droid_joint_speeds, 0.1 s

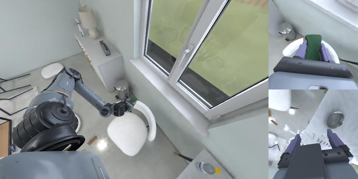R joints 89 66 -121 131 -65 -21 110, 290 -300 306, 0 0 -100, 65 -76 0, 94. L joints 23 70 -87 126 45 -66 -113, 383 345 283, 65 27 -71, 38 -93 0, 45. Torso joints 638. Base. Head 54 57. Camera 201 57 1007, 31 44 -84, 81 -58 0

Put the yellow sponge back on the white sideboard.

[-0.01, 0.01, -0.01, 0.01, 0.00, -0.01, 0.00, 0.00, -0.01, 0.00, -0.02, 0.01, 0.05, 0.00, -0.03, 0.54, 0.000, 0.004, 0.101, 0.00, 0.00, 0.00]
